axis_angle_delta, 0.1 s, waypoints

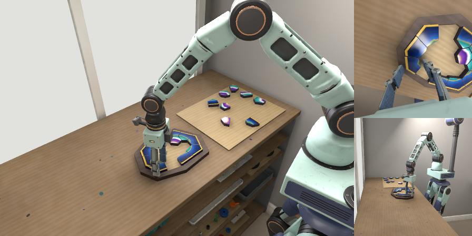R 500 228 41, -1 0 -100, 36 -93 0, 62. Base. Camera 41 708 754, 49 -63 -61, -79 -61 -1

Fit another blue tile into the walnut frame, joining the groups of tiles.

position: 0.0 0.0 0.5; rotation: -0.46 0.32 0.83 0.2
base: 0.0 0.0 0.0
